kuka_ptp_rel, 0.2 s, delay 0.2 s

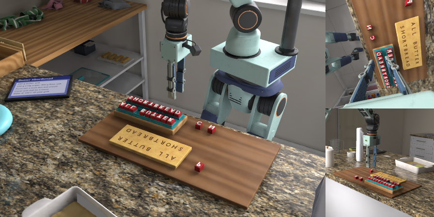R joints 46 24 59 116 -26 54 -76, 443 22 146, 0 0 -100, 98 22 0, 38. Torso joints 416. Base. Camera 1244 753 785, -59 -59 -55, -70 72 -2

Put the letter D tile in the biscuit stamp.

PTP_REL {A1 1.44, A2 -0.35, A3 0.13, A4 -2.66, A5 0.85, A6 2.63, A7 -2.58}
